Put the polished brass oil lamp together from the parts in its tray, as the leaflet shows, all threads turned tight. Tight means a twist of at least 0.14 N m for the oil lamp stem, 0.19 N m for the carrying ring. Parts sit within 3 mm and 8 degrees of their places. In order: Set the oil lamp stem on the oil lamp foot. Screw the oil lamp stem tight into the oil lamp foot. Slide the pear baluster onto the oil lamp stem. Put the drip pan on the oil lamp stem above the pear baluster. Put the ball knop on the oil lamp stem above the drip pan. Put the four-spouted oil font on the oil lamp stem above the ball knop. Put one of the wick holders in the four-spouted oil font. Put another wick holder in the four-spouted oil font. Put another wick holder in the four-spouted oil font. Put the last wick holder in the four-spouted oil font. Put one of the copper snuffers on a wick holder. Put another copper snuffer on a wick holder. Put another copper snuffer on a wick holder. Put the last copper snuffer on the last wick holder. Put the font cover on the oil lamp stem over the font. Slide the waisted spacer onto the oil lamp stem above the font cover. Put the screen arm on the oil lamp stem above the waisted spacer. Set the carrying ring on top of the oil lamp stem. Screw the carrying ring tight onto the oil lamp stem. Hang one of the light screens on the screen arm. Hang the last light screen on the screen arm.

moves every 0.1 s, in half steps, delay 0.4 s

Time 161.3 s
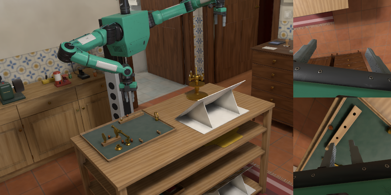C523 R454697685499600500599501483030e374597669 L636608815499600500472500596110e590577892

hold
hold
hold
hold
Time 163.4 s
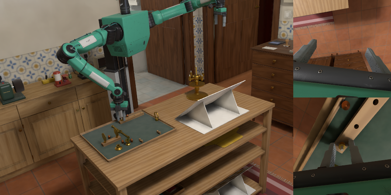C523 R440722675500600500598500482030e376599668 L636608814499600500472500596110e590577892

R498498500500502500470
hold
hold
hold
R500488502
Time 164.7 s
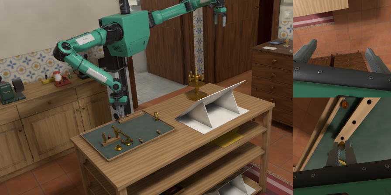C523 R439712675500600500598500482014e370596672 L636608814499600500472500596110e590577892

R532370514
R541370517
R551374517
R559378522502498500500
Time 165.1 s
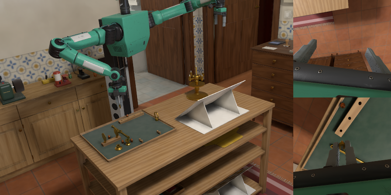C523 R441693675500600500598500481014e361592679 L636609814499600500472500596110e590577892

R568384525
R575388530
R581392534
R588400537
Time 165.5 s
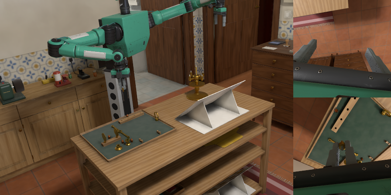C523 R451665678500600500598500482014e358592681 L636608815499600500472500596110e590577892

R594404542e632480430 Le501500496
R599412545500500500500e641468439
R603418547e647460450
R606428554e656460463
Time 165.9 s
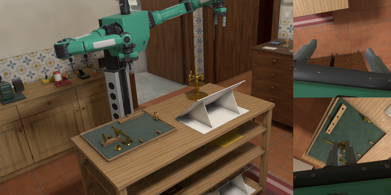C523 R467642684500600500598500482014e372594670 L636608814499600500472500596110e590577892

R611436558e658458477
R613446560e656458491
R613458562e650462504
R612470566e646466517
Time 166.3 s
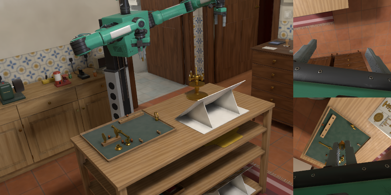C523 R488624693500600500598500482014e400588658 L636608814499600500472500596110e590577892

R614480569
R615492573
R613506574
R611520574
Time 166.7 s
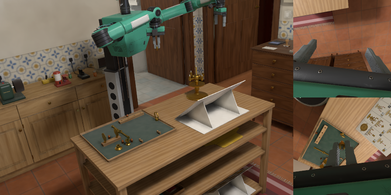C523 R513614706499600500598501482014e433579655 L636609815499600500472500596110e590577892

R607532574e617500557
R601546573
R594556572
R588570571
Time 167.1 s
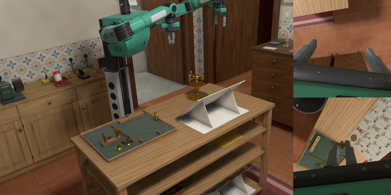C523 R538614722499600500598501482014e463574663 L636609815499600500472500596110e590577892

R584580569
R577590564
R570596559
R562604556
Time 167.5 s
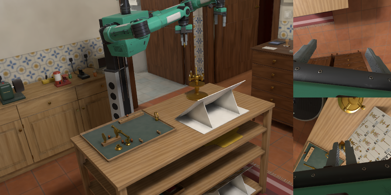C523 R559624738499600500598501482014e486576675 L636609815499600500472500596110e590577892

R555612551
R548616544
R541616535
R529598524
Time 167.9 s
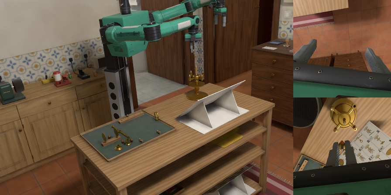C523 R576643752499600500598501482014e503585689 L636609815499600500472500596110e590577892

R518576514
R509548505
hold
hold
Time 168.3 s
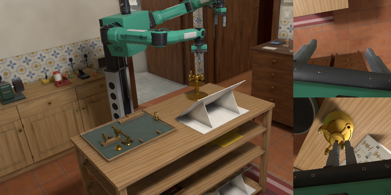C523 R586667761499600500598501482014e513598702 L636609815499600500472500596110e590577892

hold
R498500498
R500500498
R508506497500500502500
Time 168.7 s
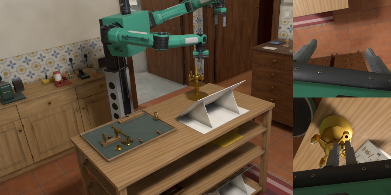C523 R588676763500600500598500482014e515605707 L636609815499600500472500596110e590577892

R516514496
R514520498
R506522499500500500500
R498520498
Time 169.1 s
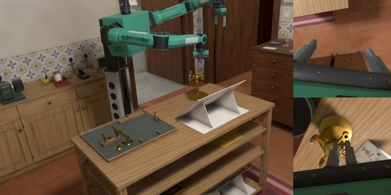C523 R589676763500600500598500482014e515605707 L636609815499600500472500596110e590577892

R496516501
R498514500
R498514500
R498514498
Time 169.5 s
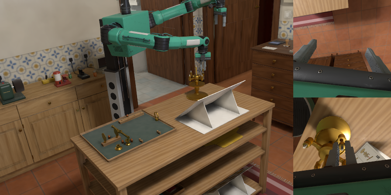C523 R591681762499600500598501482014e516607710 L636609815499600500472500596110e590577892

R498512498
R496508501
hold
R496498501
